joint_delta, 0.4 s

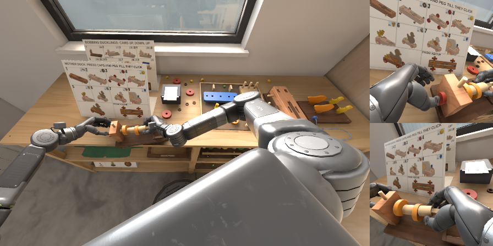R joints 55 37 -96 116 -13 -61 149, 442 -5 65, 33 70 -63, 92 -38 6, 23, tips 15 27 124, 21 66 126, 4 64 125, -12 59 122, -27 61 109. L joints 43 44 -53 78 107 -43 0, 522 152 65, -23 -71 -66, -95 30 0, 40, tips 15 -19 124, 21 -75 125, 4 -75 125, -12 -75 122, -27 -77 110. Torso joints 324. Base. Head -27 55. Camera 65 -32 603, 49 -26 -83, -46 -89 1

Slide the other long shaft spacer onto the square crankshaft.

R501503501506502498498505t500497500i500502500m500502500r500503500l500503500 L500500500500500500500501t500500500i501500500m500500500r500499500l500500500 B500500500 E500500
